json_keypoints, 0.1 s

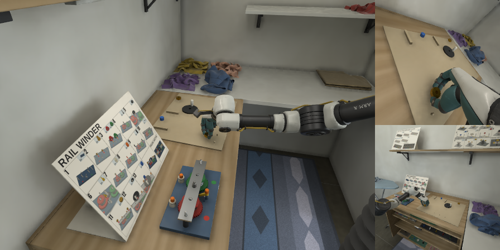R 407 -674 31, 0 0 -100, 9 -100 0, 22, tips 15 29 124, 24 65 125, 6 66 125, -10 40 61, -21 39 56. Base. Camera 684 162 642, -18 -82 -54, -98 21 0
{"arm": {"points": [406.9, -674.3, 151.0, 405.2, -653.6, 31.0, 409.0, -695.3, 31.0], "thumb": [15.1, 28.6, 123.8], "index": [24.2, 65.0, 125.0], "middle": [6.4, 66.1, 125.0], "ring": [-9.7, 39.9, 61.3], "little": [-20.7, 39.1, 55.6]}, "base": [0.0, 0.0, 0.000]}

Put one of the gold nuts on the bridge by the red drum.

{"arm": {"points": [405.8, -675.6, 188.8, 404.7, -662.3, 68.8, 407.1, -689.2, 68.8], "thumb": [17.0, 47.7, 118.2], "index": [22.5, 55.1, 122.1], "middle": [6.3, 57.3, 122.0], "ring": [-9.7, 39.9, 58.3], "little": [-20.8, 39.1, 54.2]}, "base": [-0.1, -0.1, 0.000]}
